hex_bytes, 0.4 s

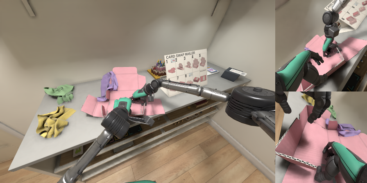R 9 490 423, 0 100 2, -96 -1 28, 30, tips 16 16 107, 16 78 108, 6 43 74, -10 40 66, -21 39 60. L -47 397 298, -3 95 32, -3 32 -95, 40, tips 15 -19 124, 24 -74 125, 6 -74 125, -10 -40 66, -21 -39 59. Base. Head -6 33. Camera 489, 1 66 75, 100 -1 0

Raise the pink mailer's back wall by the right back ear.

800800800800800800ABE80080080080080080080080080080080080080080080079F79D7F874A885B683D57FF8A180180075D80180075A801800800800800800800800800800800800
